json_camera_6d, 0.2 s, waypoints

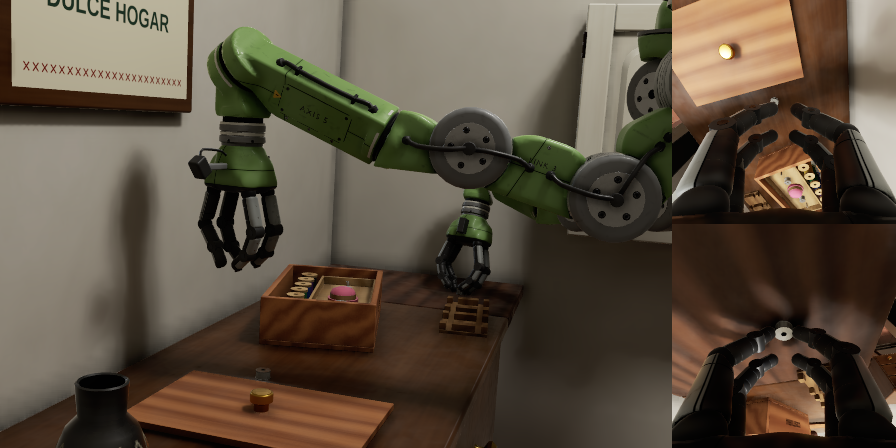R 259 129 1622, -24 96 -15, 81 12 -57, 17, tips 19 -16 147, 18 17 147, -18 17 146, -18 -15 147. L -129 44 1021, -5 99 14, -82 -12 57, 13, tips 18 14 146, 18 -15 146, -18 -15 146, -18 14 147. Base. Camera 359, 5 -99 -14
{"right": {"position": [0.259, 0.129, 1.622], "rotation": [0.526, 0.260, 0.809, 0.814, 0.119, -0.568], "gripper": 0.017, "thumb": [0.019, -0.016, 0.147], "index": [0.018, 0.017, 0.147], "middle": [-0.018, 0.017, 0.146], "ring": [-0.018, -0.015, 0.147]}, "left": {"position": [-0.129, 0.044, 1.021], "rotation": [-0.575, 0.086, -0.813, -0.816, -0.120, 0.565], "gripper": 0.013, "thumb": [0.018, 0.014, 0.146], "index": [0.018, -0.015, 0.146], "middle": [-0.018, -0.015, 0.146], "ring": [-0.018, 0.014, 0.147]}, "base": [0.000, 0.000, 0.000]}

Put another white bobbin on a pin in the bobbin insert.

{"right": {"position": [0.254, 0.119, 1.616], "rotation": [0.526, 0.260, 0.810, 0.814, 0.123, -0.568], "gripper": 0.002, "thumb": [0.019, -0.012, 0.146], "index": [0.018, 0.011, 0.145], "middle": [-0.018, 0.014, 0.145], "ring": [-0.018, -0.012, 0.145]}, "left": {"position": [-0.129, 0.044, 1.020], "rotation": [-0.577, 0.083, -0.812, -0.815, -0.120, 0.567], "gripper": 0.012, "thumb": [0.018, 0.014, 0.146], "index": [0.018, -0.015, 0.146], "middle": [-0.018, -0.015, 0.146], "ring": [-0.018, 0.014, 0.147]}, "base": [0.000, 0.000, 0.000]}
